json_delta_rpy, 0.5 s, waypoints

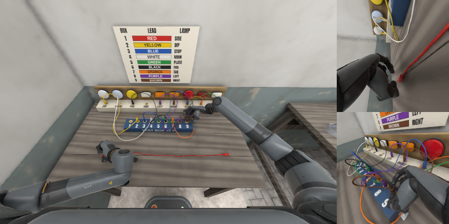R 559 -118 65, -43 57 -70, 86 49 -13, 9, tips 17 28 107, 26 64 109, 6 44 75, -13 41 67. L 357 350 32, -16 72 -67, -91 -37 -19, 11, tips 17 -27 107, 26 -65 109, 6 -44 75, -13 -40 66. Base. Head 0 49. Camera 128 0 630, 66 0 -75, 0 -100 0

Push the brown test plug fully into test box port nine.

{"right": {"position": {"x": -0.7, "y": 1.7, "z": -1.0}, "rotation": {"roll": 0.5, "pitch": 0.0, "yaw": 0.0}, "grip": 0.01, "thumb": {"thumb_x": 0.0, "thumb_y": 4.0, "thumb_z": 0.0}, "index": {"index_x": -1.3, "index_y": -8.5, "index_z": 0.1}, "middle": {"middle_x": 0.0, "middle_y": -0.2, "middle_z": -0.7}, "ring": {"ring_x": -0.2, "ring_y": 0.0, "ring_z": -0.5}}, "left": {"position": {"x": 0.1, "y": 0.1, "z": -0.1}, "thumb": {"thumb_x": -0.5, "thumb_y": 0.9, "thumb_z": 0.6}, "index": {"index_x": 0.2, "index_y": 0.0, "index_z": 0.0}, "middle": {"middle_x": 0.0, "middle_y": 0.0, "middle_z": 0.1}, "ring": {"ring_x": -0.2, "ring_y": 0.0, "ring_z": -0.8}}, "head": {"pan": 0.1, "tilt": 0.0}}
